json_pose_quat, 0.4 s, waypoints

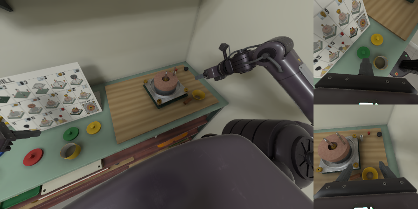R 417 -484 1055, 64 -2 -77, -3 -100 0, 80. L 482 340 1017, 25 -43 -87, -87 -50 0, 0. Base. Head -27 54. Camera 118 -34 1438, 51 -27 -82, -46 -89 0
{"right": {"position": [0.417, -0.484, 1.055], "rotation": [0.006, 0.940, -0.016, 0.340], "gripper": 0.080}, "left": {"position": [0.482, 0.340, 1.017], "rotation": [0.127, 0.837, -0.483, 0.225], "gripper": 0.000}, "base": [0.000, 0.000, 0.000], "head": [-0.476, 0.951]}

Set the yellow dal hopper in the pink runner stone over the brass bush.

{"right": {"position": [0.395, -0.499, 0.945], "rotation": [-0.061, 0.934, 0.190, 0.297], "gripper": 0.109}}
